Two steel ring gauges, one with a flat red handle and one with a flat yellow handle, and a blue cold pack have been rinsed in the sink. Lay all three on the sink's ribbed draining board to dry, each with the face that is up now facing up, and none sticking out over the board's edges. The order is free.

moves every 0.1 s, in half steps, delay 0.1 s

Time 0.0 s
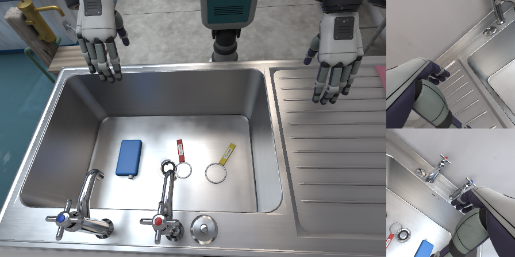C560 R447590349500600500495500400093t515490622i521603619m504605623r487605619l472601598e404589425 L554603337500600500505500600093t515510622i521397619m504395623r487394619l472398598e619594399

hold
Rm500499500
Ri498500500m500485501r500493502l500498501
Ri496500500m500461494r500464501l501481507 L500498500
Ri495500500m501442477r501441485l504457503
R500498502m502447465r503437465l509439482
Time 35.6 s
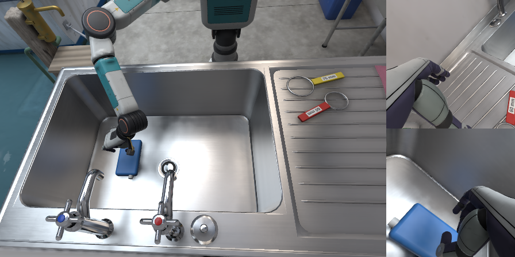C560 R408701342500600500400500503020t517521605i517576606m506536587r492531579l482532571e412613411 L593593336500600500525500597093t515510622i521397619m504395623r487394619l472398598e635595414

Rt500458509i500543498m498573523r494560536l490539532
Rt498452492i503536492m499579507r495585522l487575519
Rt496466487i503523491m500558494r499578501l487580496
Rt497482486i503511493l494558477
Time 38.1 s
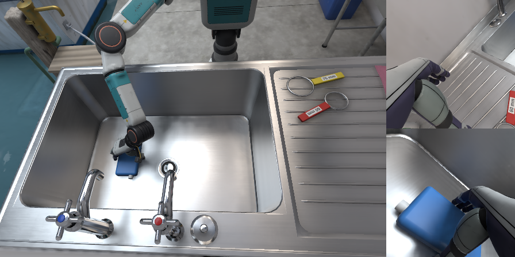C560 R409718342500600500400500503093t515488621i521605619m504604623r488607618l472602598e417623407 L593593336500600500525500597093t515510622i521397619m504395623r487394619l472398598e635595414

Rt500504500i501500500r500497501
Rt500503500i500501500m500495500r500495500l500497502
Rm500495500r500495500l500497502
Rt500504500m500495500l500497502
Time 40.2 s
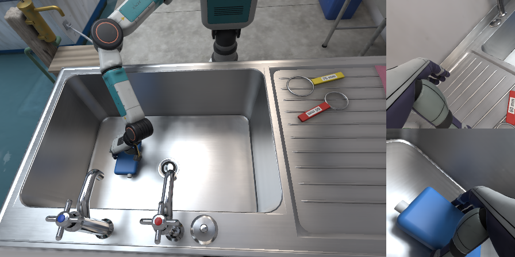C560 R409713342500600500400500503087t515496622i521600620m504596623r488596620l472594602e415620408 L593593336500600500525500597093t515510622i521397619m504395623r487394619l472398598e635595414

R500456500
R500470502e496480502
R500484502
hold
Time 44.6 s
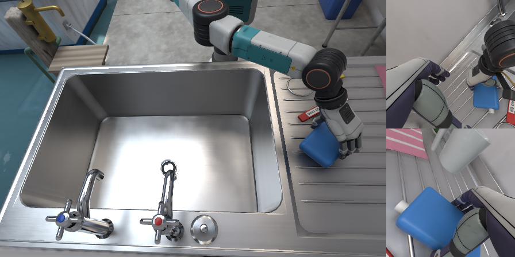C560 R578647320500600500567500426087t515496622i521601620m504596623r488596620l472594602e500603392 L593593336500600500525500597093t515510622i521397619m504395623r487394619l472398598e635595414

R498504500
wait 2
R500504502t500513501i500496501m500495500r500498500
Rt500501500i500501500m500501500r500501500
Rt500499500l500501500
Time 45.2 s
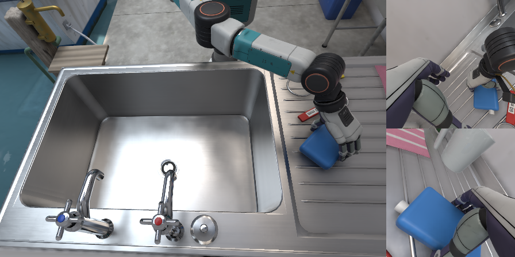C560 R579649320500600499567500426088t515495622i521601620m504596623r488597619l472594602e501604392 L593593336500600500525500597093t515510622i521397619m504395623r487394619l472398598e635595414

R498504500m500501500r500501500l500501499
R498504500t500500501i500500499m500501500r500501500l500502499
Rt500500501i500501499r500501500l500502499
Rt500496499i500504497m500505500r500505500l500506497
Rt500492497i500510494m500511498r500511498l500510494
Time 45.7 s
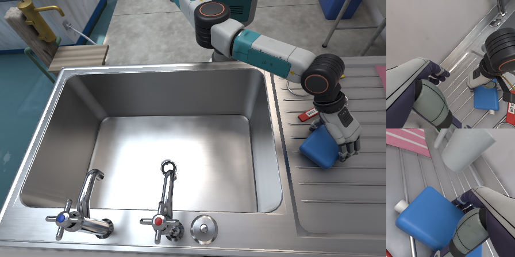C560 R578649320500600500567500426092t514493622i521603619m504598623r488598619l471596601e501605392 L593593336500600500525500597093t515510622i521397619m504395623r487394619l472398598e635595414

Ri500512493m500511498l500511493
Ri500505497m500508498r500507498l500509494
Rl500504497
Rt501500500i500496502m500501499
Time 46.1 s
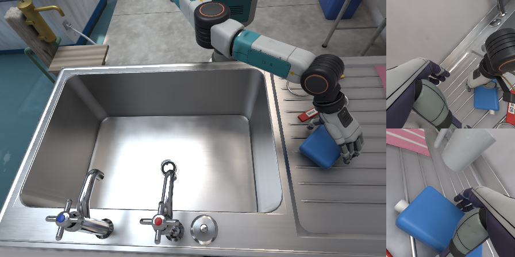C560 R578649320500600500567500426093t514486620i521614613m504609621r488609618l471607594e501605392 L593593336500600500525500597093t515510622i521397619m504395623r487394619l472398598e635595414

Ri500497502l500499501
Ri500497502
Ri500497502l500498502
Ri500498501
Rl500498501
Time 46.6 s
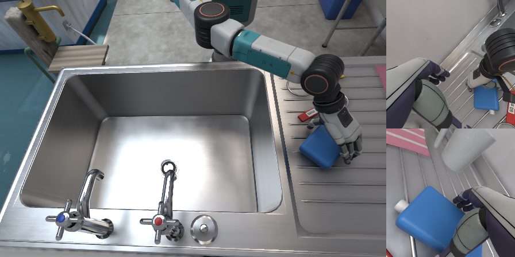C560 R578649320500600500567500426093t515485620i521608616m504610620r488610617l471607595e500605392 L593593336500600500525500597093t515510622i521397619m504395623r487394619l472398598e635595414

R500492502
R500480502
R498464502
R496448504
R486434514
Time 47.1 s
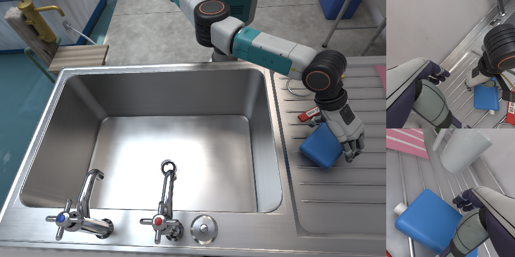C560 R578645320500600500567500426093t515486620i521608616m504610620r488610617l472606595e501603392 L593593336500600500525500597093t515510622i521397619m504395623r487394619l472398598e635595414

R473426529500502500500
R461426541500504500500e426444490
R451432553502504500500
R450444557502504500500
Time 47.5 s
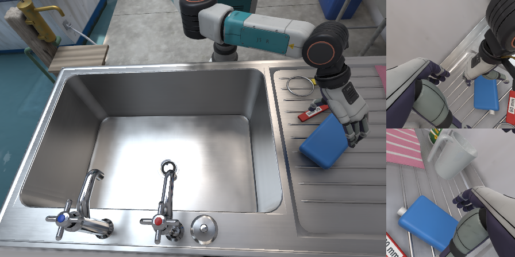C560 R573630325500600499566500425093t515486620i521608616m504610620r488610617l471606595e490593390 L593593336500600500525500597093t515510622i521397619m504395623r487394619l472398598e635595414

R451458551500504500500
R461470543500504500500
R471476533
R483486520502502500500
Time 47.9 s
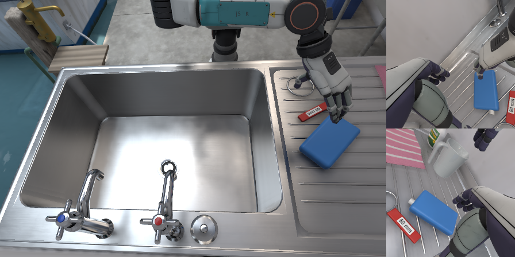C560 R563620336500600499563499423093t515486620i521608616m504610620r488610617l471606595e473585390 L593593336500600500525500597093t515510622i521397619m504395623r487394619l472398598e635595414

R492494508
hold
hold
hold
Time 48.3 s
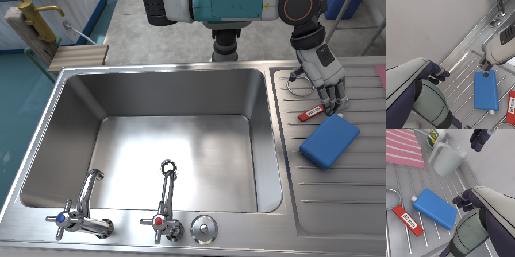C560 R560619339500600500563500422093t515486620i521608616m504610620r488610617l471606595e470584391 L593593336500600500525500597093t515510622i521397619m504395623r487394619l472398598e635595414

hold
hold
hold
hold
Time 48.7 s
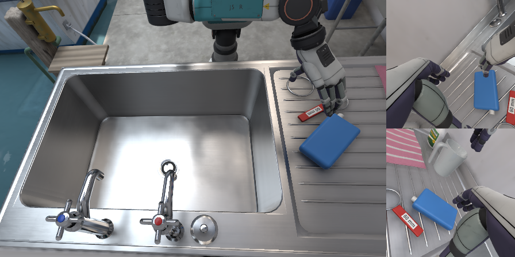C560 R560619339500600500563500422093t515486620i521608616m504610620r488610617l471606595e470584391 L593593336500600500525500597093t515510622i521397619m504395623r487394619l472398598e635595414

hold
hold
hold
hold
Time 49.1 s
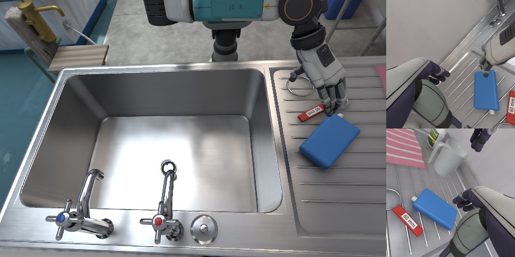C560 R560619339500600500563500422093t515486620i521608616m504610620r488610617l471606595e470584391 L593593336500600500525500597093t515510622i521397619m504395623r487394619l472398598e635595414

done
